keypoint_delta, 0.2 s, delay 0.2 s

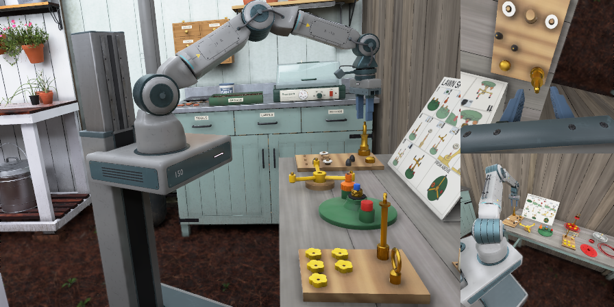R 427 219 1226, 1 100 0, -22 1 98, 42. Base. Camera 365, -2 25 97, 100 7 0

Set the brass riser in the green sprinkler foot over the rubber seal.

R501527500501501500501501500 B500500500
